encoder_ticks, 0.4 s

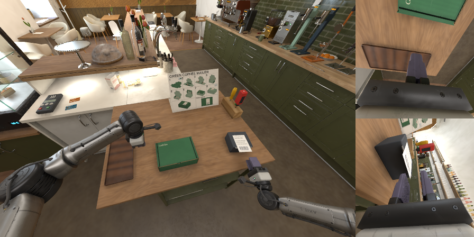R joints 51 73 -108 111 -62 -68 48, 456 -417 996, 100 -4 0, 0 0 100, 26. L joints 70 33 -73 95 74 -97 -23, 551 157 1082, 0 0 -100, -99 -15 0, 0. Torso joints 471. Base. Head -4 49. Camera 238 -6 1618, 66 -5 -75, -7 -100 0
2625,2876,824,3313,1337,1270,2594,26,2845,2427,1218,3124,2887,946,1782,0,471,0,0,2048,2000,2601

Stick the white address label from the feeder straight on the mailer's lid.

2627,2816,846,3219,1350,1303,2622,26,2845,2427,1218,3124,2887,946,1783,0,471,0,0,2048,2000,2601
